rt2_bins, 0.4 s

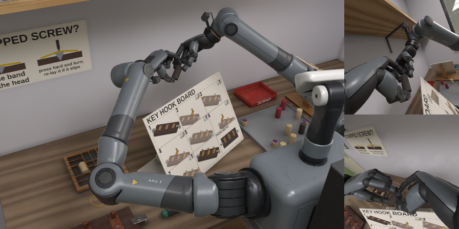R 619 74 1114, -39 63 -67, 92 21 -33, 11, tips 16 28 123, 25 68 124, 6 45 63, -13 42 57. L 611 107 1111, 13 -68 -72, -56 55 -62, 28, tips 17 -15 124, 26 -77 125, 6 -44 75, -13 -40 66. Base. Camera -441 627 1793, 72 -35 -60, -43 -90 1

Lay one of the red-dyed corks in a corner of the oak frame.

0 133 78 132 107 128 102 201 128 124 128 128 130 128 128 127 135 128 127 134 126 171 130 142 140 152 221 128 122 128 128 132 127 128 128 124 128 128 124 128 128 128
